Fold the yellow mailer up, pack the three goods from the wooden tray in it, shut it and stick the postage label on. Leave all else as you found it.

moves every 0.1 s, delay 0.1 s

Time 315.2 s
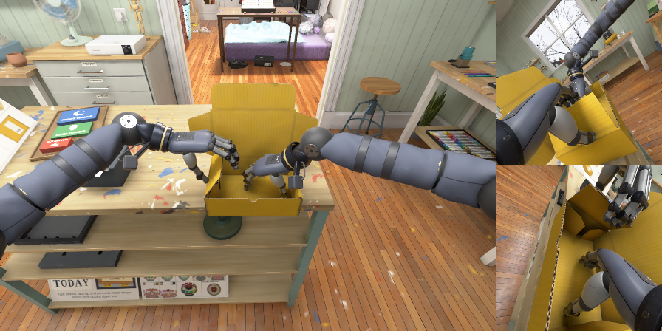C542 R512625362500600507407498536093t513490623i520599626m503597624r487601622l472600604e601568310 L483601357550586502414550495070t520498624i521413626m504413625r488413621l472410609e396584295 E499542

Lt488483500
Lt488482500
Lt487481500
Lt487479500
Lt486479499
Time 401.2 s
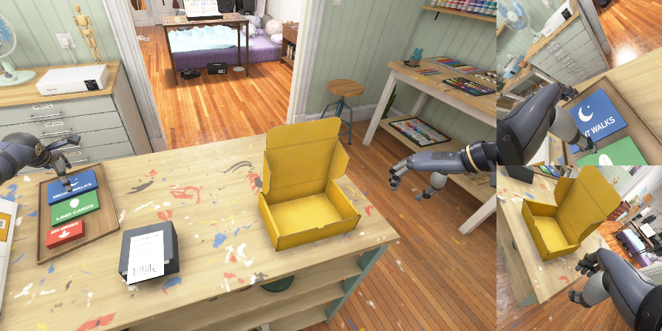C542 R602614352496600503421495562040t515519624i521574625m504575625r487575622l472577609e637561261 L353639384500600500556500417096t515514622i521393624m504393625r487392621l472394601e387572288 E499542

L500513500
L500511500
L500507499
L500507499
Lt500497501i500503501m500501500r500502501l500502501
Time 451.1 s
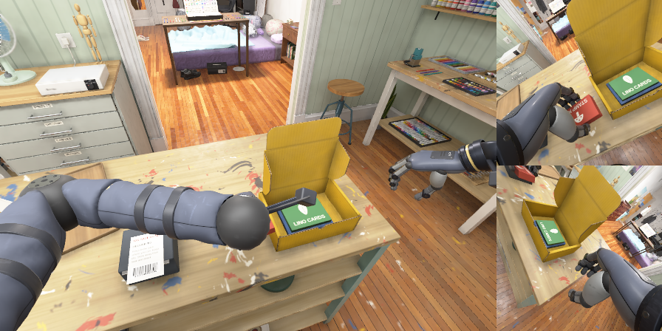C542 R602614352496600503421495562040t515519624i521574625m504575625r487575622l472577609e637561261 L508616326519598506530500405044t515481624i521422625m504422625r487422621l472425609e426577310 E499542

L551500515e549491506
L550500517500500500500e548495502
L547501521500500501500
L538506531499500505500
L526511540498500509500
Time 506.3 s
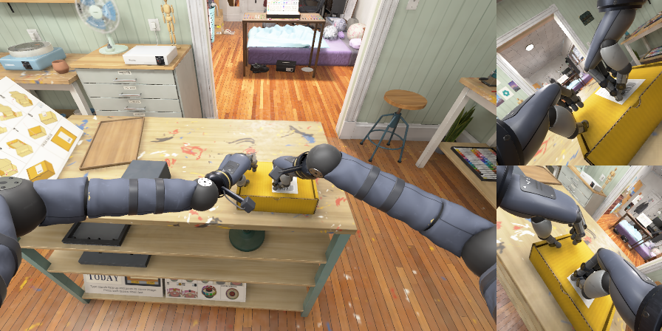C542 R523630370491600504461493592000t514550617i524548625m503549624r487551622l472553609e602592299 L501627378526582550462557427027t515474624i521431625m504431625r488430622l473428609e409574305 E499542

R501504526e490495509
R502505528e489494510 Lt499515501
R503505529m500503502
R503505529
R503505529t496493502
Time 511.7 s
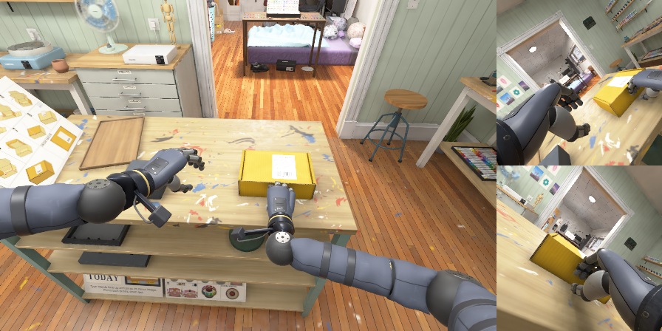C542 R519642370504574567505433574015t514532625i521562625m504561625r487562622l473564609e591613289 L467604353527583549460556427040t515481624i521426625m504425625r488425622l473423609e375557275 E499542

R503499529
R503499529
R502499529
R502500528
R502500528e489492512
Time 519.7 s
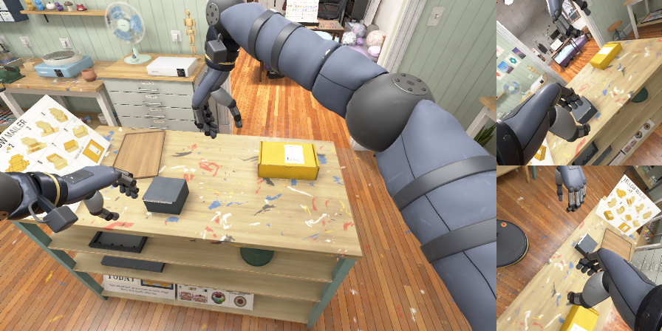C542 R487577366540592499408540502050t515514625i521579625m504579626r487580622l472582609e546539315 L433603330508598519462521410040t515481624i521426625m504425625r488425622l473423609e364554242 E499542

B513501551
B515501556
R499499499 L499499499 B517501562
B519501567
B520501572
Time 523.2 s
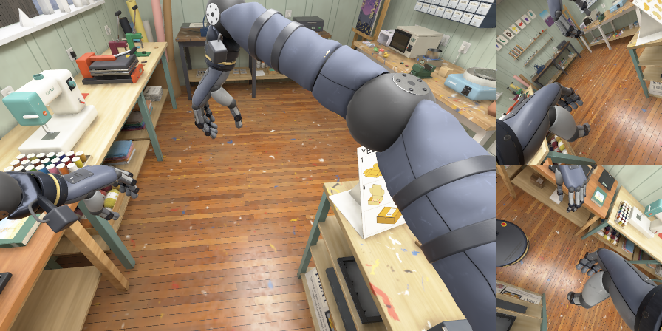C542 R487577366540591499409540502050t515514625i521579625m504579626r487580622l472582609e545539314 L433603330508598519462521410040t515481624i521426625m504425625r488425622l473423609e364554239 E499542

B556500494
B560499494
B564499494
B567499496
B570499497
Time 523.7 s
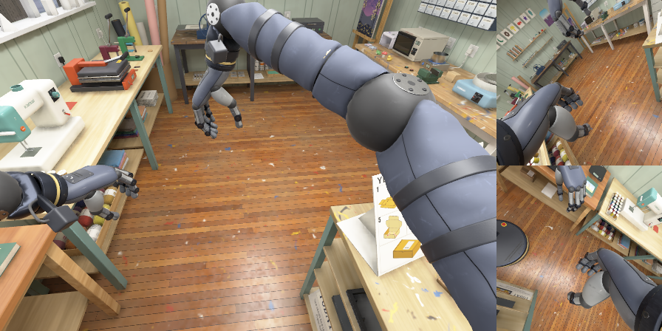C542 R487577366540592499409540502050t515514625i521579625m504579626r487580622l472582609e545539313 L433603330508598519462521410040t515481624i521426625m504425625r488425622l473423609e364554237 E499542

B571499497
B571499498
B570499499
B569499499
L500500499 B566499500
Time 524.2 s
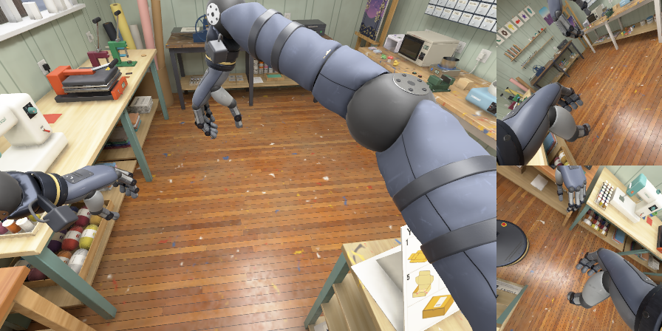C542 R487577366540592499409540502050t515514625i521579625m504579626r487580622l472582609e545539312 L433603330508598519462521410040t515481624i521426625m504425625r488425622l473423609e364554237 E499542

B563499500
B558499501
B553499502
B546499502
B540499502
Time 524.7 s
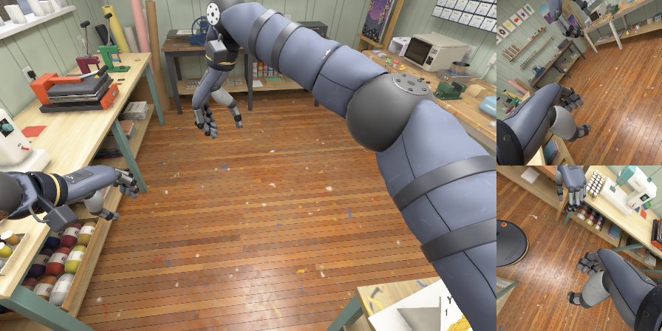C542 R487577366540592498408540502050t515514625i521579625m504579626r487580622l472582609e545539313 L433603330508598519462520410040t515481624i521426625m504425625r488425622l473423609e364554238 E499542

B533500502
B525500502
B516500501
B508500500
B503500497
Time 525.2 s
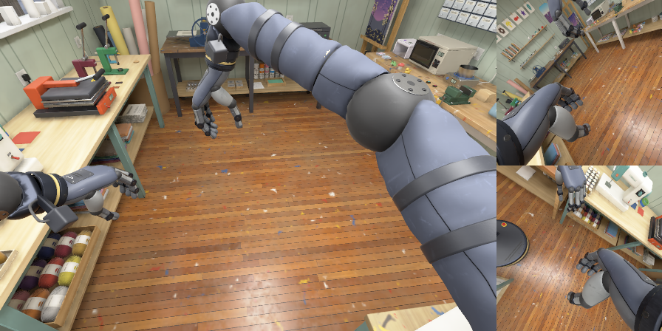C542 R487577366540591498409540502050t515514625i521579625m504579626r487580622l472582609e545539315 L433603330508598519462520410040t515481624i521426625m504425625r488425622l473423609e364554239 E499542

B500500491
B499500482
B500500473
L502500502 B500500464
R503500502 B500500457
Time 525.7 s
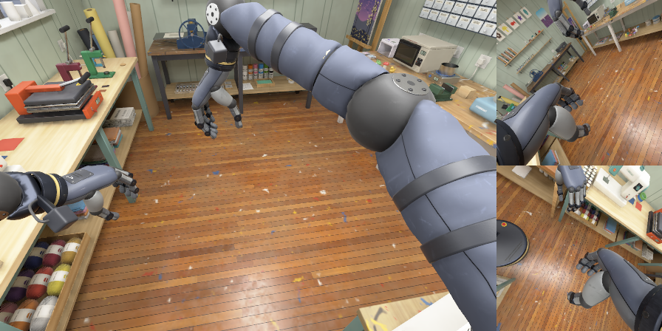C542 R487577366540591499409540502050t515514625i521579625m504579626r487580622l472582609e545539316 L433603330508598519462521410040t515481624i521426625m504425625r488425622l473423609e364554241 E499542

B500500450
B500500444
R501500499 B500499438
L501500500 B500499432
B500499427
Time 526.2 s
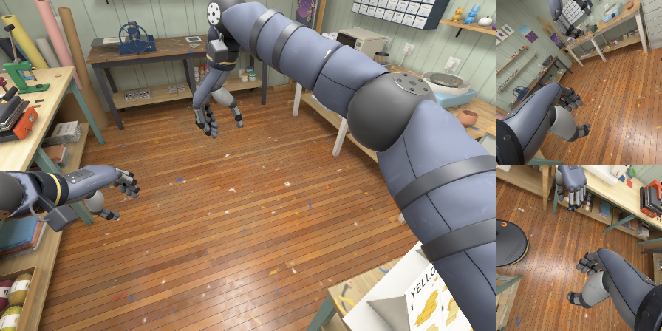C542 R487577366540591499409540502050t515514625i521579625m504579626r487580622l472582609e542539317 L433603330508598519462521410040t515481624i521426625m504425625r488425622l473423609e364554238 E499542

B500499423
L502499500 B500499420
R501499499 B500499418
B500499417
B499499417
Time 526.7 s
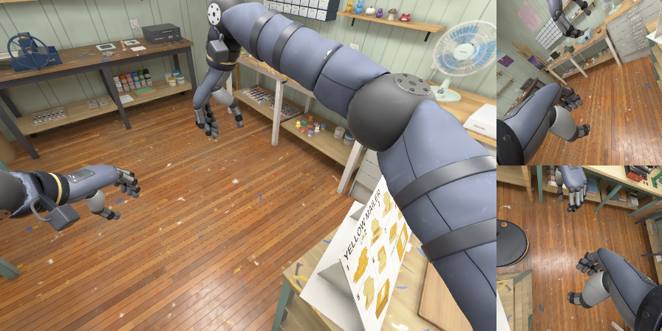C542 R488577366540592499409540502050t515514625i521579625m504579626r487580622l472582609e542539317 L434603330508598519462521410040t515481624i521426625m504425625r488425622l473423609e363554237 E499542

B499499417
B500499418
B500499421
B500499425
B499499429
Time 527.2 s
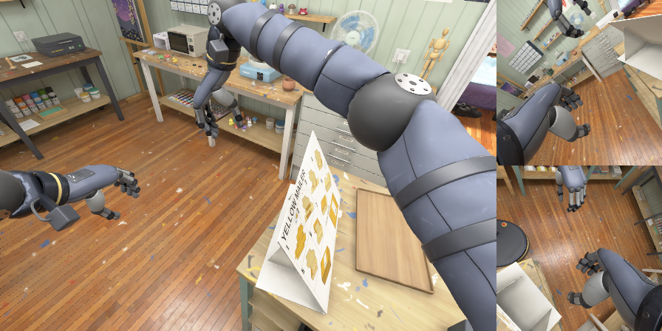C542 R487577366540592499408540502050t515514625i521579625m504579626r487580622l472582609e542539317 L433603330508598519462520410040t515481624i521426625m504425625r488425622l473423609e363554238 E499542

B499499433
B499499439
B500499445
L499500499 B500499453
R499500500 B500499460
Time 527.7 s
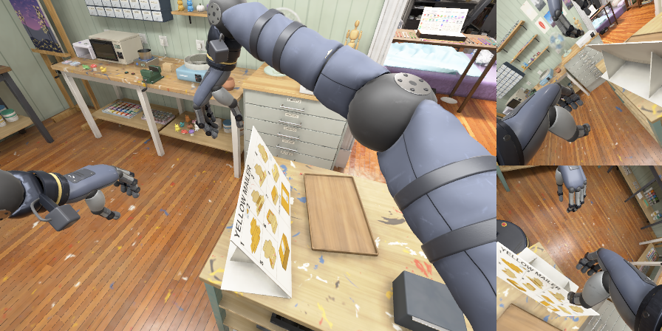C542 R487577366540592499408540502050t515514625i521579625m504579626r487580622l472582609e543539317 L433603330508598519462521410040t515481624i521426625m504425625r488425622l473423609e363554239 E499542

B499499469
B499499477
B499499485
R498500499 L499500499 B500499492
hold
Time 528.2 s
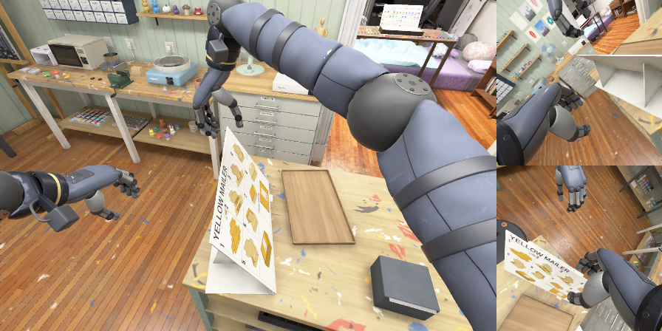C542 R487577366540592499408540502050t515514625i521579625m504579626r487580622l472582609e544539316 L433603330508598519462521410040t515481624i521426625m504425625r488425622l473423609e364554241 E499542

L499500500
hold
hold
hold
hold
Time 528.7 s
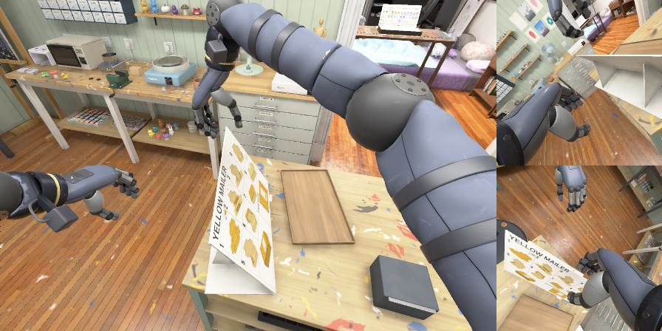C542 R487577366540592499409540502050t515514625i521579625m504579626r487580622l472582609e544539316 L433603330508598519462521410040t515481624i521426625m504425625r488425622l473423609e364554241 E499542

hold
B500500500 E499501
E484507
E456518
E426529
E409535
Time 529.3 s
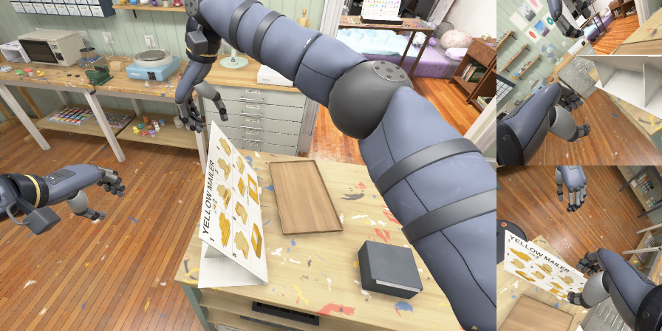C545 R474576364540592503409540493050t515514625i521579625m504579626r487580622l472582609e536539320 L423602323506598520471521407040t515481624i521426625m504425625r488425622l473423609e364553228 E493544

E415532
E442522
hold
hold
hold
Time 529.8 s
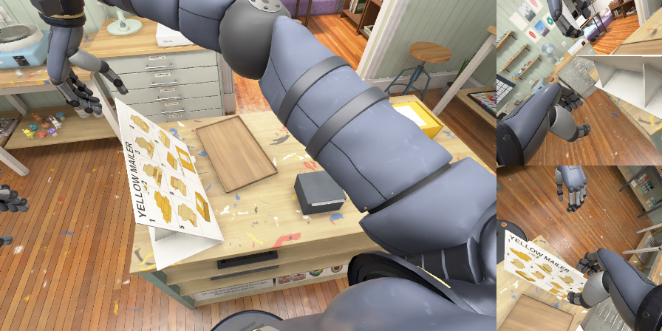C552 R430574348537592516417540463050t515514625i521579625m504579626r487580622l472582609e503536327 L397599292499598521504521402040t515481624i521426625m504425625r488425622l473423609e373551182 E473552

hold
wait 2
R492517494500499500500
R484534487500498500500
R479542484500498500500
R480537486501498500500
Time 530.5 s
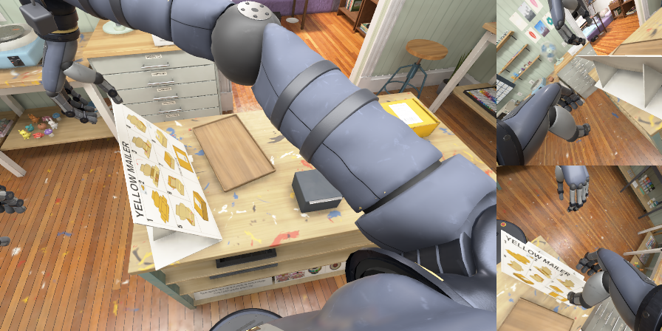C552 R426581345537592517417540461050t515514625i521579625m504579626r487580622l472582609e500540327 L396599291499598521505521402040t515481624i521426625m504425625r488425622l473423609e373551181 E473552

R488523491
R497508496
hold
hold
hold
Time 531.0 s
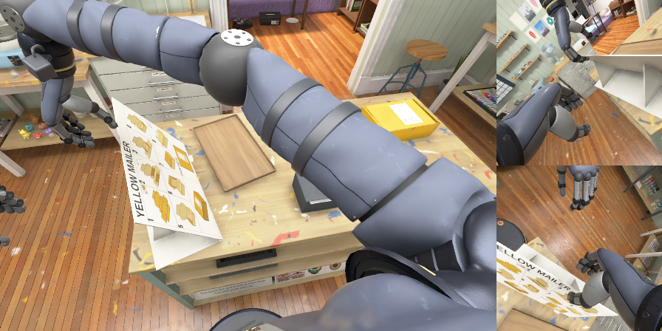C552 R420591341537591518418541460050t515514625i521579625m504579626r487580622l472582609e497545325 L396599291499598521505521402040t515481624i521426625m504425625r488425622l473423609e373551181 E473552

hold
R499500500
hold
hold
hold
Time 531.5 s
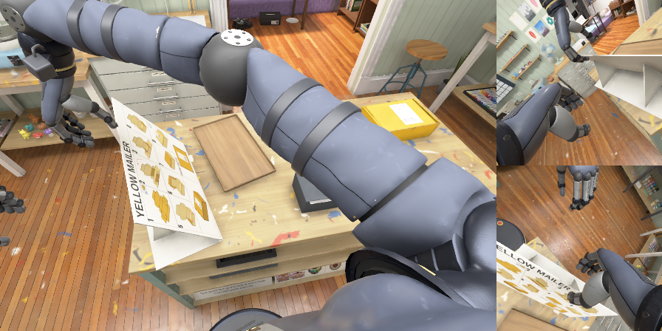C552 R420591341536591518418541460050t515514625i521579625m504579626r487580622l472582609e497545324 L396599291499598521505521402040t515481624i521426625m504425625r488425622l473423609e373551181 E473552

R503507502t501504499i500499500m500499499r500498500l500498500
R506514504t501511499i500495500m500497499r500495500l500495500
R508517505t500503500i500499500m500499500
R509516505t501514498i500493499m500496500r500495500l500495500e510505508
R508516504t499500500i500497500m500498500
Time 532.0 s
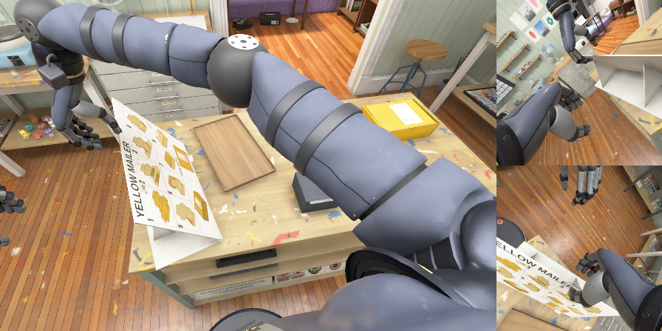C552 R422596342537591518418541460041t515521624i521576625m504577625r487576622l472578609e499548327 L396599291499598521505521402040t515481624i521426625m504425625r488425622l473423609e373551181 E473552

R507514504t500502500i500496500m500495500r500496500l500496500
R506514502i500497500m500496500r500497500l500497500
R507514503t500502500i500496500m500496500r500495500l500495500
R507514503t500502500i500496500m500496500l500497500
R506513503t500502500i500499500m500499500
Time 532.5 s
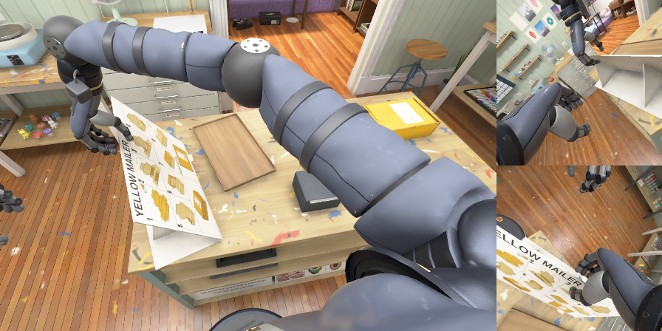C552 R426603344536591518418541460032t515524624i521570625m504572625r487570622l472572609e503551330 L396598291499598521505521402040t515481624i521426625m504425625r488425622l473423609e373551181 E473552

R504508502t501513497i500494499m500497499
Rt500501500i500499500m500498500
Rt500506499i500496500m500497500
Rt499496502i500500501m500499501r500498500l500497500
R500500500t500502500i500499500
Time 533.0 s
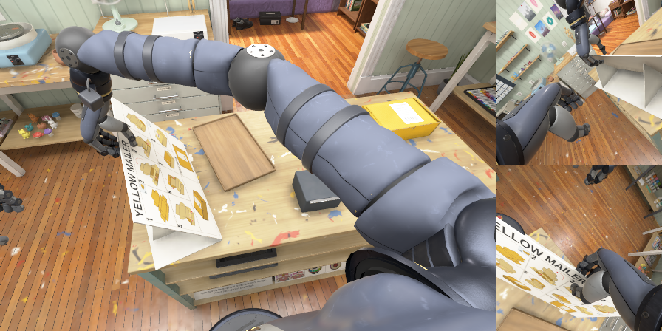C552 R428607345536591518418541460020t515531623i521565625m504567625r487568622l472570609e505553331 L396598291499598521505521402040t515481624i521426625m504425625r488425622l473423609e373551181 E473552

R501501500t501514496i500492498m500496499r500498500
Rt500502500i500498500m500499500
Rt501507498i500495499m500497499
Rt499490503i500504502m500500501
Rt499498502i500498501m500496501r500495500l500495500
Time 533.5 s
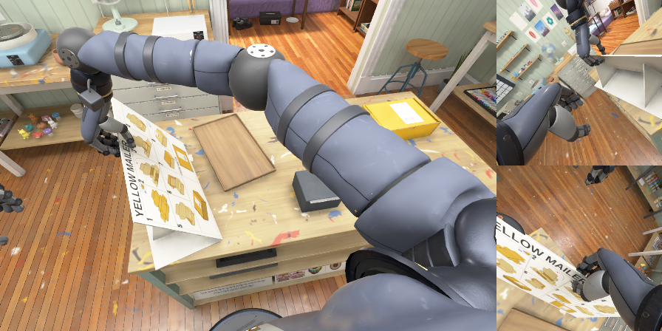C552 R428607345536591518418541460010t516538622i521561624m504565625r487565622l472567609e505553332 L396598291499598521505521402040t515481624i521426625m504425625r488425622l473423609e373551181 E473552

Ri500498501
R500501501t500503501i500494500m500495500r500495500l500494500
Rt500505500i500494500m500494500r500495500l500494500
R500500500t500505500i500494500m500494500r500495500l500494500
Rt500506500i500494500m500494500r500495500l501494500
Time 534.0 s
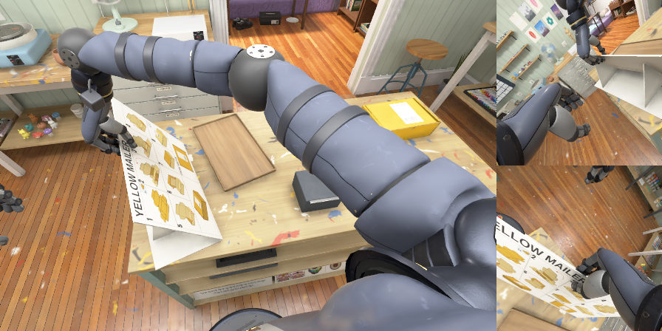C552 R428607345536591518418541460006t515537625i521556626m504558626r487558622l472559609e505553331 L396598291499598521505521402040t515481624i521426625m504425625r488425622l473423609e373551181 E473552

Rt500505499i500498499m500494499r500495500l501495500
Rt501508497i499494497m500497498r500492500l500494500
Rt503525488i499486493m500494496r500494500l500496499
Rt506539477i498479489m500491494r501494497l501497499
Rt507543473i498477489m500490495r502491496l502497499
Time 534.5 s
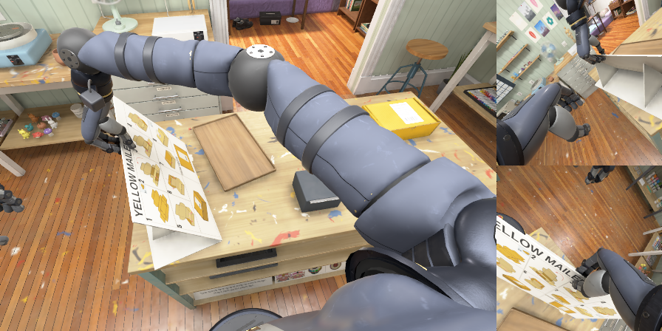C552 R428607345537591518418541459000t515540624i522553625m504553625r487552623l472553610e505553331 L396598291499598521505521402040t515481624i521426625m504425625r488425622l473423609e373551181 E473552

Rt506541474i497477488
R501500499r502492496
Ri498476487r502492496
R501501500m502491495l501498499
hold
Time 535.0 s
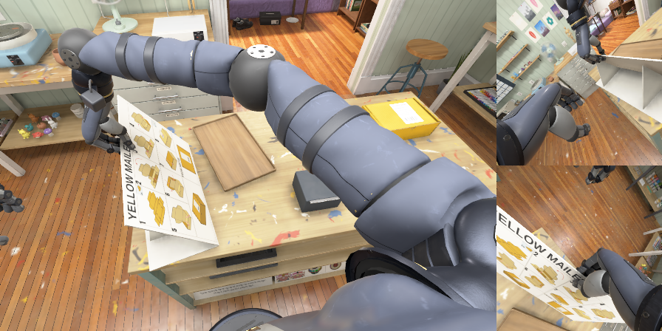C552 R428608345537591518418541459000t515541624i521553625m503552624r487551622l472552609e505553332 L396598291499598521505521402040t515481624i521426625m504425625r488425622l473423609e373551181 E473552

hold
hold
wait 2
R509496504
R517491508
R522487511
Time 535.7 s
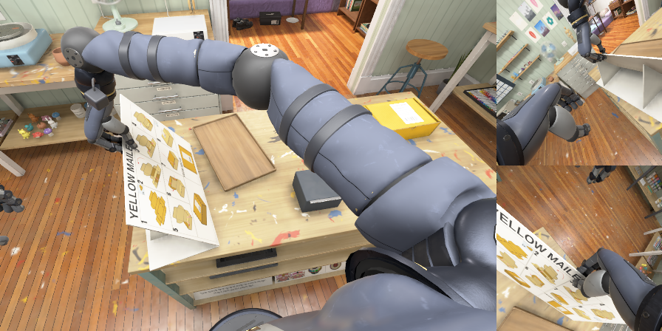C552 R431607346537591518418541459000t515541624i521553625m504553624r488551622l472551609e507553332 L396598291499598521505521402040t515481624i521426625m504425625r488425622l473423609e373551181 E473552

R522485511
R520484510
R516484507
R510482504t505540475m501492496e508488504
R505478502e503485501 Le500497500
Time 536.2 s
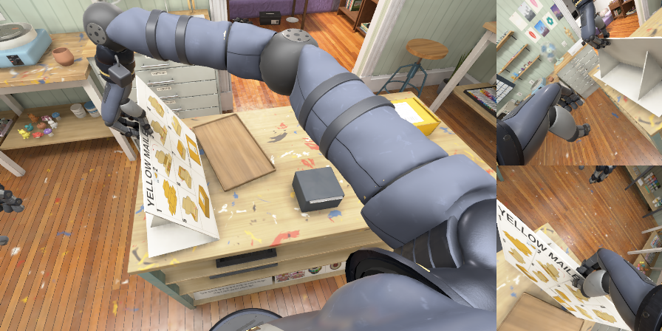C552 R440599351536592518418540459000t516541624i520554625m504552624r488549621l473550609e517551338 L396599291499598521505521402040t515481624i521426625m504425625r488425622l473423609e373551181 E473552

R502471501e500482498
R501469499
R499476499
hold
hold
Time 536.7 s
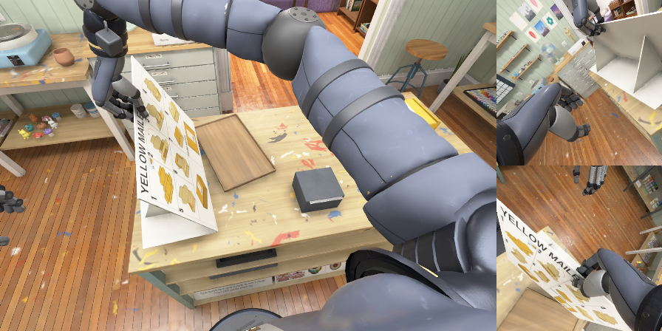C552 R441587351536591518418540460000t516541624i520554625m505552624r488549621l473550609e518543337 L396599291499598521505521402040t515481624i521426625m504425625r488425622l473423609e373551181 E473552

Rt504540475m500494497r500496498
hold
hold
R501498499
hold
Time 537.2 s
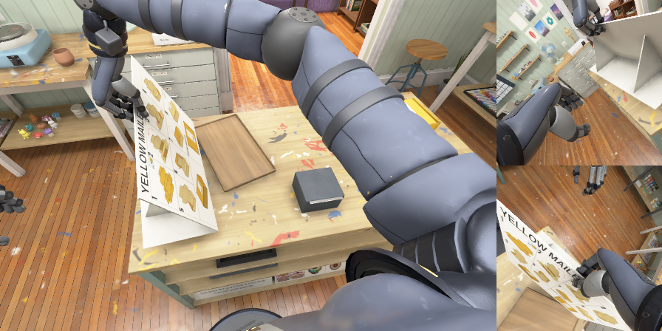C552 R441588351536591518418540460000t516541624i520554625m504552624r487549621l473550609e518543337 L396599291499598521505521402040t515481624i521426625m504425625r488425622l473423609e373551181 E473552

hold
hold
R514483501500503500500t504540475r502495497
R529468502500506500500
R539464504500509500500
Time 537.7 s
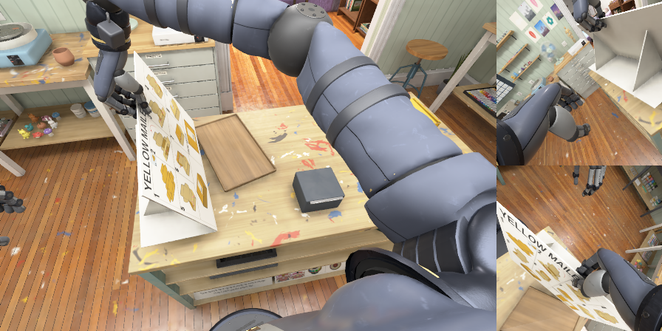C552 R445583352537591517417540462000t516541624i520554625m504552624r488549621l473550609e521542338 L396599291499598521505521402040t515481624i521426625m504425625r488425622l473423609e374551181 E473552

R543472505500510499500t503540475r500496498
R546482508500512499500e543491507
R547492510500514499500e548494505
R548496510500514500500
R550497510500514500500
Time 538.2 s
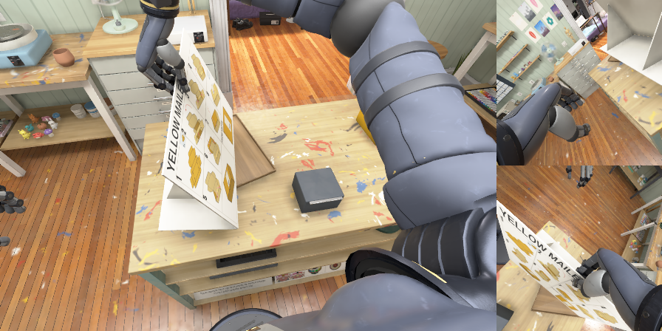C552 R469573356540591509411541481000t515541624i520554625m504552624r487549621l473550609e543537342 L396599291499598521505521402040t515481624i521426625m504425625r488425622l473423609e373551181 E473552

R550497511500514499500
R550498511500514499500
R549497510500514499500e543501492
R549497510499514499500e543501489
R549497510499514500500e542502487
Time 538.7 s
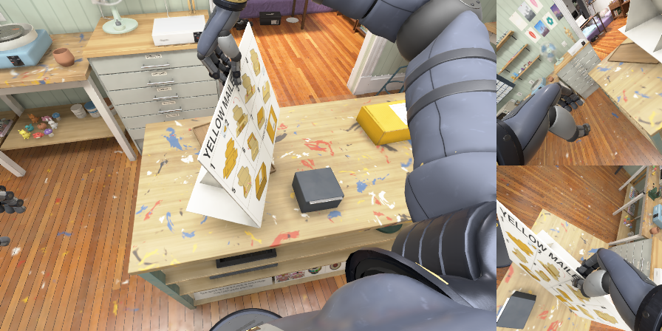C552 R496572362541591498409541505000t515541624i520554625m504552624r487549621l473550609e568539341 L396599291499598521505521402040t515481624i521426625m504425625r488425622l473423609e373551181 E473552

R550497510500514500500
R550497510500514499500
R550498510500514499500
R549498510500514499500
R548498509500513499500t503540475i498475487m501495498
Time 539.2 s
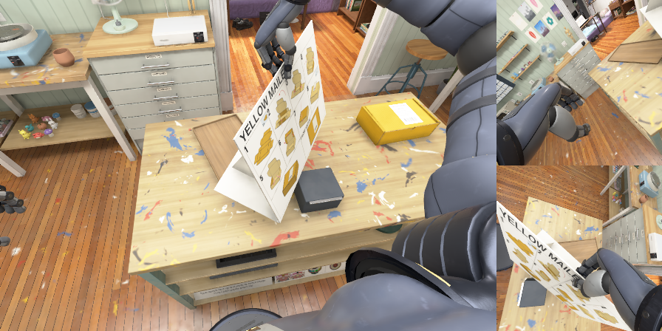C552 R522572367538591487413540529000t515541624i520554625m504552624r487549621l473550609e589541334 L396599291499598521505521402040t515481624i521426625m504425625r488425622l473423609e373551181 E473552

R547499507500512500500
R546499506500512500500
R546500505500512499500
R546500504500512499500
R546500504500511499500t502540475r502494497
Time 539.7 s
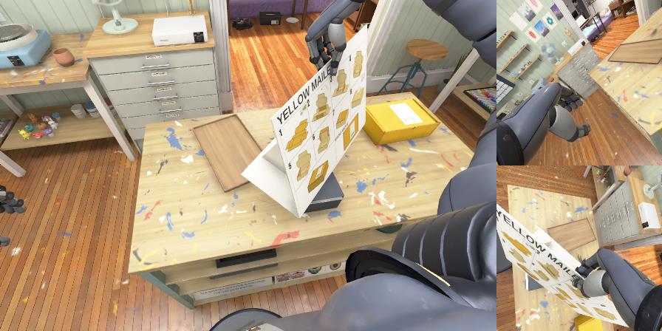C552 R548572371534591479422540548000t516541624i522553626m505552625r487550621l473550609e604545324 L396599291499598521505521402040t515481624i521426625m504425625r488425622l473423609e373551181 E473552

R546500504500511500500
R545501504500511500500
R546500504500512499500
R546500504500512499500
R546500504500511500500
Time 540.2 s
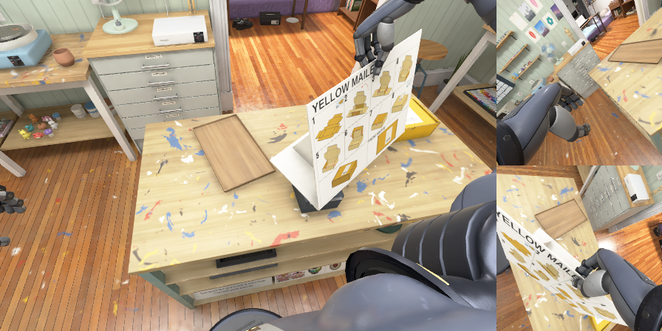C552 R573572373529591472434540564000t515541624i522553626m505552625r488550621l473550609e614549314 L396599291499598521505521402040t515481624i521426625m504425625r488425622l473423609e373551181 E473552

R546500503500511500500
R546500503500511499500
R546501504500512499500
R546501504500512499500
R545501504500511499500
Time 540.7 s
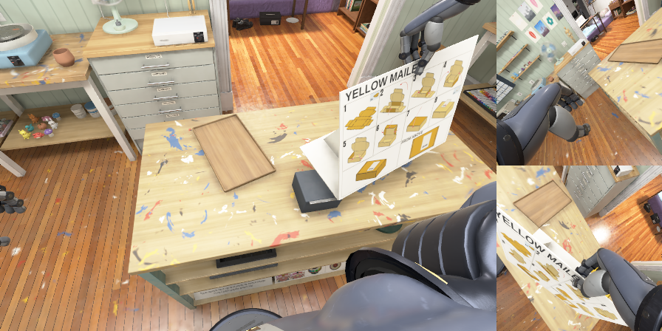C552 R598573376522592466450540577000t515541624i522553626m505552625r488550621l473550609e619551306 L396599291499598521505521402040t515481624i521426625m504425625r488425622l473423609e373551181 E473552

R544501503500510499500
R541503503500509500500
R538506503500508500500
R532512502500506499500
R524518502500505499500
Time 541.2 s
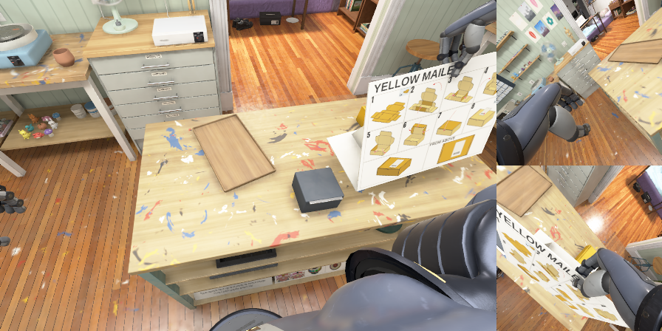C552 R620576378516591463464540584000t515541624i522553626m505552625r488550621l473550609e621552304 L396599291499598521505521402040t515481624i521426625m504425625r488425622l473423609e373551181 E473552

R515524501
R507528500
R501530499
R499528500
R500517500e503504496
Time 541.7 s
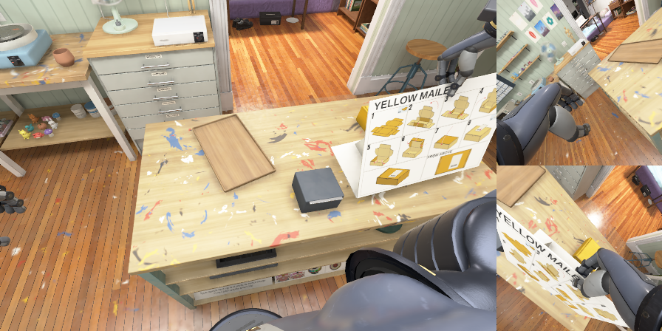C552 R625591378515591462467541585000t515541624i522553626m505552625r488550621l473550609e623553301 L396599291499598521505521402040t515481624i521426625m504425625r488425622l473423609e373551181 E473552

Re502503499
R499499499
hold
Rm499496498 E498499
E482495
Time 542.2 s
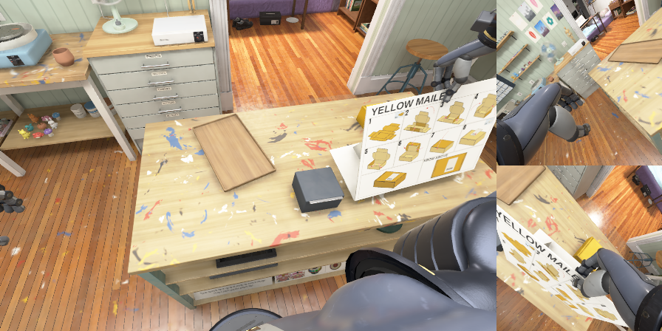C552 R625593378515591462467541585000t515541624i522553626m505552625r488550621l473550609e623553300 L396599291499598521505521402040t515481624i521426625m504425625r488425622l473423609e373551181 E473552

E452487
E418478
E392471
E382469
E389471
